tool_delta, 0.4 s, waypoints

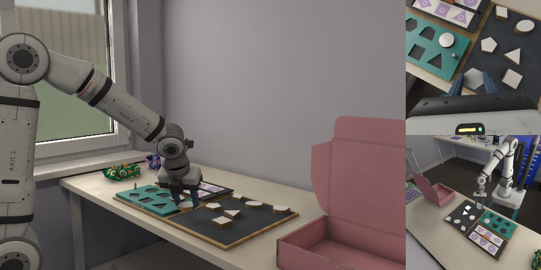R -51 352 991, 14 88 46, 96 0 -29, 44. Camera 417, 0 16 99, 100 1 0

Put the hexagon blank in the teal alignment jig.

R608383543500501500494
